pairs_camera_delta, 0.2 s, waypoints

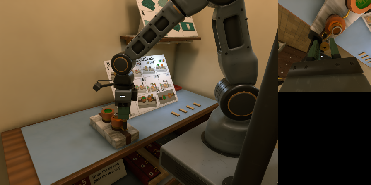R -55 76 646, -3 93 36, 1 -36 93, 30. Base. Camera 1291, 3 -93 -36

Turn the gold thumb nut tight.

position x=+0 y=+0 z=-1 rotation rx=+0.5 ry=-13.0 rz=-5.1 | base forward=+0 left=+0 turn_left=-0.1
